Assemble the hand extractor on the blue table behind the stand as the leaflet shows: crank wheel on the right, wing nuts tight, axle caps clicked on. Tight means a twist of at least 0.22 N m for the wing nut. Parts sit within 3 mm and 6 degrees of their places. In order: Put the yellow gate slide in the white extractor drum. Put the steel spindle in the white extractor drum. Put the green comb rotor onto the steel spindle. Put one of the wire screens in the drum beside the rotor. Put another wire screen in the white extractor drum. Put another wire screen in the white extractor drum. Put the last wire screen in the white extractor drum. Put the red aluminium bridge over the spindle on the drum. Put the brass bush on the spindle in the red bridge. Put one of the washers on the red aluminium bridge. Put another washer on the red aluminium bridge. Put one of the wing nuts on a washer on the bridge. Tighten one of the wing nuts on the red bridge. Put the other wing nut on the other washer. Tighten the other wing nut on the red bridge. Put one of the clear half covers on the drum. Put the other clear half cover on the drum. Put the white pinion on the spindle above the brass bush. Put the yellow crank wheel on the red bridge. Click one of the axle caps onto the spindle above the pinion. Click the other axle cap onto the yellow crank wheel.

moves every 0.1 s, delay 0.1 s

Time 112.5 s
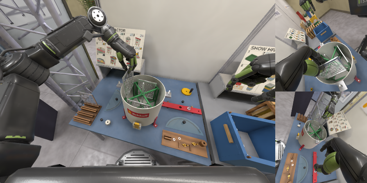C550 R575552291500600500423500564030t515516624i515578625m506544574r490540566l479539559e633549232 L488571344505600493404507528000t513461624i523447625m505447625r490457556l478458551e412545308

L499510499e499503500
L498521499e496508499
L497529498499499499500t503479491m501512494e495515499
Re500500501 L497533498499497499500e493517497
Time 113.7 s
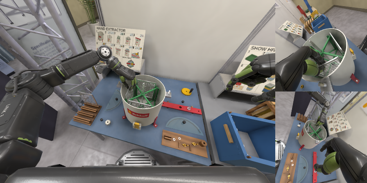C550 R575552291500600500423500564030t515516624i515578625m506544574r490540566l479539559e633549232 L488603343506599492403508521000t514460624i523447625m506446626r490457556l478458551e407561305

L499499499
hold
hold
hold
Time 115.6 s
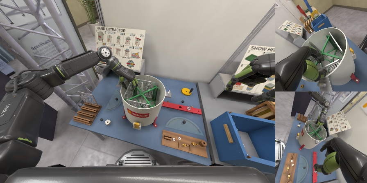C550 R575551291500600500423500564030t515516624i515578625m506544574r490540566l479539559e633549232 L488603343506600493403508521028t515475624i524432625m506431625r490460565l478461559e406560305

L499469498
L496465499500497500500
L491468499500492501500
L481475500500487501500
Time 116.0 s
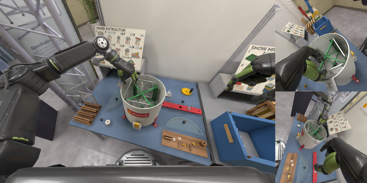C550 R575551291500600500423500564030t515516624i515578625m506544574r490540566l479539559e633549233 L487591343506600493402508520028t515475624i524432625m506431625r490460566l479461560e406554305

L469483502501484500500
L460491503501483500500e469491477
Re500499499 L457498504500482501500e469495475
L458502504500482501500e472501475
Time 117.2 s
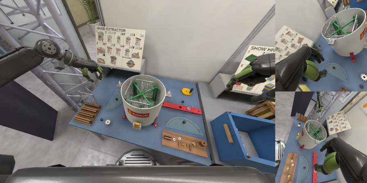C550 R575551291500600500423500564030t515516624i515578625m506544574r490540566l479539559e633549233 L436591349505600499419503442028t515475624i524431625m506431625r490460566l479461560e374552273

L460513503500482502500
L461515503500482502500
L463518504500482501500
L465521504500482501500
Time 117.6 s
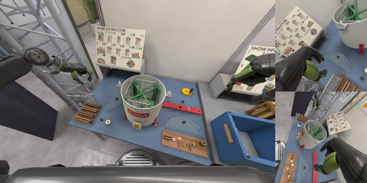C550 R575551291500600500423500564030t515516624i515578625m506544574r490540566l479539559e634549233 L419598351503600500438502421028t515475624i524431625m506431625r490460566l479461560e370553264

L468525503500482502500
L472529502500482502500e497502492
L479533502500482501500e498501494
L486534502500484501500
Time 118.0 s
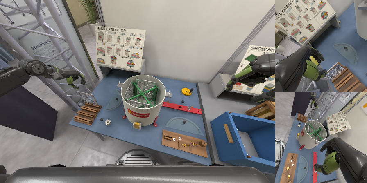C550 R575551291500600500423500564030t515516624i515578625m506544574r490540566l479539559e634549233 L407608353501600500459500409028t515475624i524431625m506431625r490460566l479461560e369554261

L493533500500489501500
L498524500500494501500
L500510500
hold
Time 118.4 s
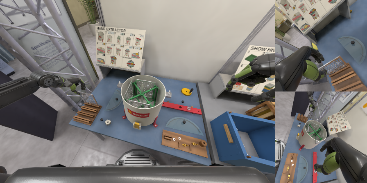C550 R575552291500600500423500564030t515516624i515578625m506544574r490540566l479539559e634549233 L403622353500600499476500403028t515475624i524431625m506431625r490460566l479461560e369557261

hold
hold
L500499499
L501499499
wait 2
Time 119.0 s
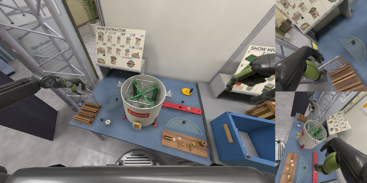C550 R575552291500600500423500564030t515516624i515578625m506544574r490540566l479539559e634549233 L403622353500600500476500403028t515475624i524431625m506431625r490460566l479461560e369557261

L503506506500501500500t500496500i500503500m500504500
L505514511500502500500
L504519508t500496500m500505500
L501519502t500496500i500503500m500505500
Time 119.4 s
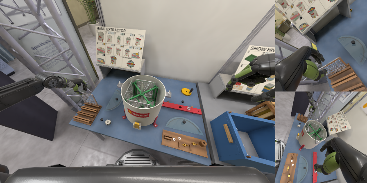C550 R575552291500600500423500564030t515516624i515578625m506544574r490540566l479539559e634549233 L404626356500600500474500403023t515472624i524434625m506434625r490460566l479461560e371558265

L500512499m500504500
L500503499t500497500i500503500m500505500
Lt500497500i500503500m500505500
Lt500497500i500503500m500505500
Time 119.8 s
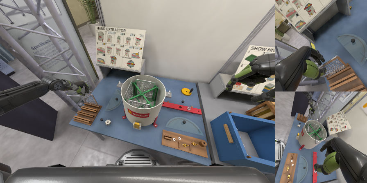C550 R575552291500600500423500564030t515516624i515578625m506544574r490540566l479539559e634549233 L404631356500600500474500403015t515468624i524437625m506440625r490460566l479461560e371560266

Lt500496500i500503500m500505500
Li500503500m500505500
Lt500496500i500503500m500505500
Lt500501500i500504500
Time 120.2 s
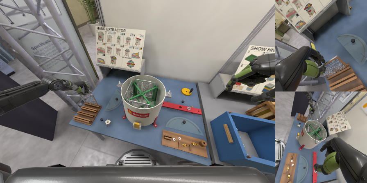C550 R575552291500600500423500564030t515516624i515578625m506544574r490540566l479539559e633549233 L404631356500600500474500403006t515464624i524441625m506446625r490460566l479461560e371560266

Lm500501500
Li500504501
Li500504501
Li500505500
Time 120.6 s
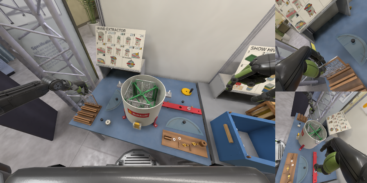C550 R575552291500600500423500564030t515516624i515578625m506544574r490540566l479539559e633549233 L404631356500600500474500403004t515466624i524444626m506448626r490460566l479461560e371560266

Lt500492498i499503498m499504498l500500499
Lt501485495i498505497m499508496r500500497l500500497
Lt502480493i498507496m499510495
Lr500500497l501500497
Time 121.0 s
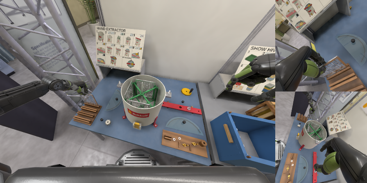C550 R575552291500600500423500564030t515516624i515578625m506544574r490540566l479539559e634549233 L404631356500600500474500403000t515463624i523448625m506449625r490460564l479461558e371560266

Lm499510495r500500497l501499498
Lm499511494l501499498
L500497499r500500497l500500498
L500487499
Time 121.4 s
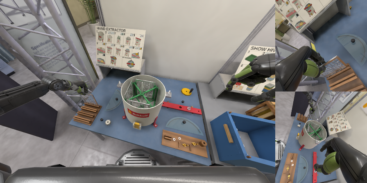C550 R575552291500600500423500564030t515516624i515578625m506544574r490540566l479539559e634549233 L404631356500600500474500403000t515463624i523449624m505449625r490460561l479460555e371560266

L500474499500501500500r500499497l500500498
L500460499501504500500
L500450499501508500500
L500446499500510500500t501482493r499499498l500499498
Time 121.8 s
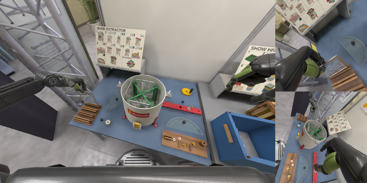C550 R575552291500600500423500564030t515516624i515578625m506544574r490540566l479539559e634549232 L404618356500600501470501405000t515463624i523448625m505450625r490459558l479460553e370556263

L500446499500511499500
Re499500500 L501446499500512499500e501487503
L503446499500512500500m500509495r500498499l500499500e502487505
L506447498500512500500e504488510
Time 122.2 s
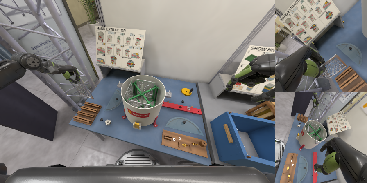C550 R575552291500600500423500564030t515516624i515578625m506544574r490540566l479539559e634549233 L404598356501600501456501410000t515463624i523448625m505450625r490459556l478459551e370552263

L509448497500512500500e505488512
L515449496500512500500e506486512
L521451495500512499500
L527455494500512499500
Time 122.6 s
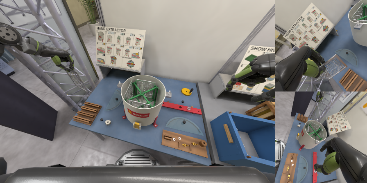C550 R575551291500600500423500564030t515516624i515578625m506544574r490540566l479539559e634549233 L410572355501600501438502421000t515463624i523448625m504450625r490457556l478458551e373545269

L532459493500512500500
L537464491500512500500
L541469490500512500500
L544475490500512500500t500482493m501510494
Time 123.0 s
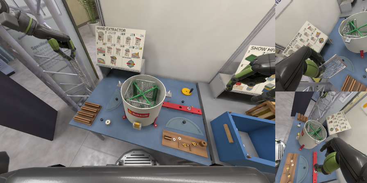C550 R575551291500600500423500564030t515516624i515578625m506544574r490540566l479539559e634549233 L422557353502600501426502432000t515463624i523448625m504450625r490457556l478458551e376541275

L547479489501512499500e514486517
L549482489501511499500
L549485489500511500500
L549486489500512500500
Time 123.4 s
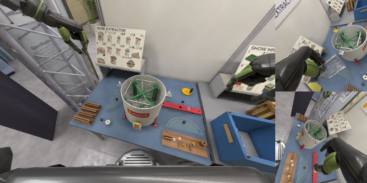C550 R575551291500600500423500564030t515516624i515578625m506544574r490540566l479539559e633549233 L443548348502600502415503447000t515463624i523448625m504450625r490457556l478458551e383535283

L549487489500512499500
L549487489500512499500e523486518
L549487489500512499500e526486519
L549486488500512499500e529489520
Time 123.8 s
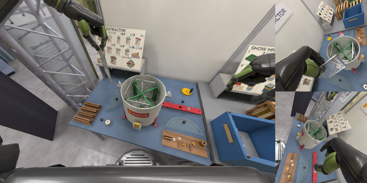C550 R575552291500600500423500564030t515516624i515578625m506544574r490540566l479539559e633549232 L468541343503600501406503466000t515463624i523448625m504450625r490457556l478458551e396529294

L549487488500512499500e532489519
L549487489501511499500
L549488489501511499500t499482493
L549490489500512499500
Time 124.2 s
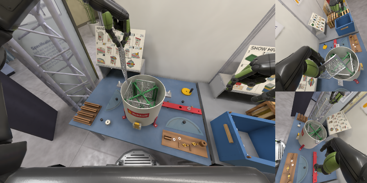C550 R575552291500600500423500564030t515516624i515578625m506544574r490540566l479539559e633549232 L487537339504600501402504481000t515463624i523448625m504450625r490457556l478458551e407525300

L549494489500512499500e540492514
L548501489500512499500e539495512
L547509489500512499500e538501511
L542521490500512499500
